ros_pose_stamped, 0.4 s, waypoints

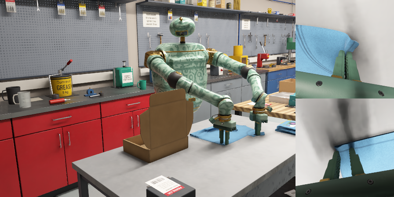R 554 -103 14, 1 0 -100, -98 -19 -1, 20. L 555 158 14, 1 -1 -100, 94 -33 1, 4. Base. Camera 1544 -1094 525, -86 47 -19, 48 88 -4
right_pose: {position: {x: 0.5540, y: -0.1026, z: 0.0143}, orientation: {x: -0.772, y: 0.635, z: -0.001, w: 0.003}}
right_gripper: {position: 0.0203}
left_pose: {position: {x: 0.5555, y: 0.1578, z: 0.0145}, orientation: {x: 0.815, y: 0.580, z: -0.001, w: 0.008}}
left_gripper: {position: 0.0036}
base: {forward: 0.0000, left: 0.0000, turn_left: 0.000}

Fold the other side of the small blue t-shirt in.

right_pose: {position: {x: 0.5506, y: -0.1037, z: 0.0117}, orientation: {x: -0.772, y: 0.636, z: -0.003, w: 0.004}}
right_gripper: {position: 0.0125}
left_pose: {position: {x: 0.5545, y: 0.1582, z: 0.0109}, orientation: {x: 0.815, y: 0.580, z: -0.003, w: 0.006}}
left_gripper: {position: 0.0000}
base: {forward: 0.0000, left: 0.0001, turn_left: 0.000}
